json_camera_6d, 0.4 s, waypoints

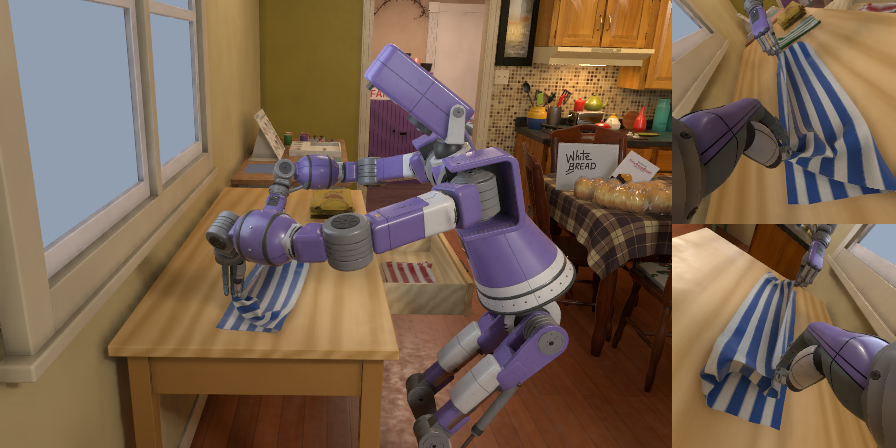R -189 48 1754, -2 95 30, -29 28 -91, 0, tips 16 42 123, 20 56 125, 4 56 125, -13 52 122. L -243 170 1375, -2 95 30, 12 30 -95, 0, tips 16 -43 122, 21 -58 125, 4 -58 124, -13 -55 122. Base. Camera 1450, 2 -95 -30
{"right": {"position": [-0.189, 0.048, 1.754], "rotation": [0.957, 0.111, -0.270, -0.291, 0.284, -0.914], "gripper": 0.000, "thumb": [0.016, 0.042, 0.123], "index": [0.020, 0.056, 0.125], "middle": [0.004, 0.056, 0.125], "ring": [-0.013, 0.052, 0.122]}, "left": {"position": [-0.243, 0.170, 1.375], "rotation": [0.992, -0.014, 0.124, 0.123, 0.300, -0.946], "gripper": 0.000, "thumb": [0.016, -0.043, 0.122], "index": [0.021, -0.058, 0.125], "middle": [0.004, -0.058, 0.124], "ring": [-0.013, -0.055, 0.122]}, "base": [0.000, 0.000, 0.000]}

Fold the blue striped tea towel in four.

{"right": {"position": [-0.198, 0.033, 1.774], "rotation": [0.967, 0.097, -0.236, -0.254, 0.278, -0.926], "gripper": 0.000, "thumb": [0.017, 0.053, 0.118], "index": [0.020, 0.048, 0.122], "middle": [0.004, 0.053, 0.123], "ring": [-0.013, 0.052, 0.122]}, "left": {"position": [-0.244, 0.158, 1.394], "rotation": [0.994, -0.010, 0.112, 0.110, 0.300, -0.948], "gripper": 0.000, "thumb": [0.017, -0.053, 0.118], "index": [0.020, -0.050, 0.122], "middle": [0.004, -0.056, 0.123], "ring": [-0.013, -0.055, 0.122]}, "base": [0.000, 0.000, 0.000]}
